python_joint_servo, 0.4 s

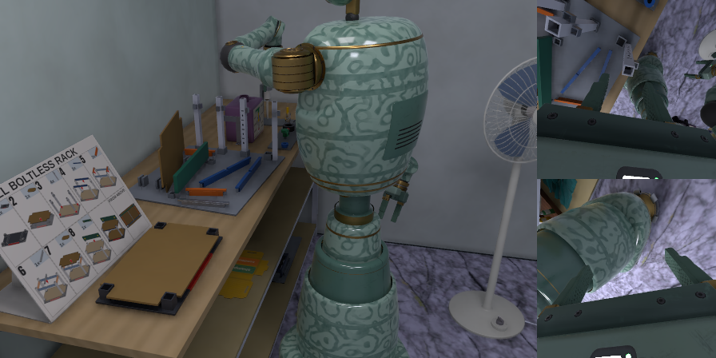R joints 22 -5 116 65 125 98 46, 77 -342 599, 0 49 -87, 1 -87 -49, 110. L joints 91 -8 -79 68 -140 123 -16, 453 -98 1096, 0 0 -100, -75 -66 0, 51. Torso joints 398. Base. Camera -811 1180 1566, 65 -64 -42, -71 -71 -2
right.servo_j([0.388, -0.094, 2.033, 1.127, 2.174, 1.709, 0.809])
right.gripper.move(0.110)
left.servo_j([1.581, -0.142, -1.384, 1.187, -2.451, 2.150, -0.280])
left.gripper.move(0.051)
torso.move(0.398)
base.move(0.000, 0.000, 0.000)

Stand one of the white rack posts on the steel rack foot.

left.servo_j([1.546, -0.151, -1.408, 1.172, -2.450, 2.101, -0.259])
left.gripper.move(0.046)
